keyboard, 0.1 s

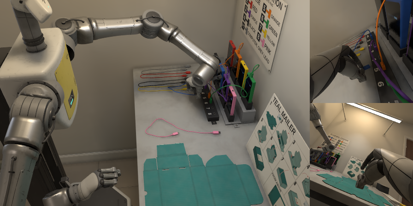R -175 926 663, 81 45 38, 47 -88 2, 9, tips 17 33 122, 18 68 124, 7 47 81, -11 44 71. L 171 979 1196, 5 100 1, 34 0 -94, 0, tips 18 -42 122, 19 -61 123, 7 -50 66, -11 -47 59. Base. Camera 1025, -3 65 76, 100 4 0

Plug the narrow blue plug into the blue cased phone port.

L> a1 r6 w1 k1 q3 l1 middle 0 1 1 ring 0 0 2
